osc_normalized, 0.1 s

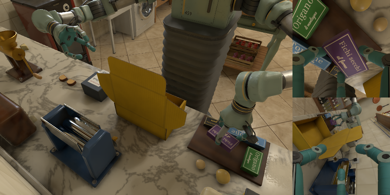R 560 -267 289, -2 97 -24, 81 15 56, 65, tips 0 -41 147, 35 20 147, -35 20 147. L 496 323 90, 0 0 -100, 95 -32 0, 69, tips 0 47 147, 34 -21 146, -35 -20 146. Base. Camera 948 294 662, -57 -40 -72, -56 83 -3

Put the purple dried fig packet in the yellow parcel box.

[0.000, 0.000, 0.000, 0.000, 0.000, 0.000, 0.07, 0.000, 0.000, 0.000, 0.000, 0.000, 0.000, 0.000, 0.000, 0.000, 0.001, -0.097, 0.038, -0.001, 0.000, 0.122, 0.24, 0.000, 0.000, 0.000, 0.000, 0.000, 0.000, 0.000, 0.000, 0.000, 0.000, 0.000, 0.000]
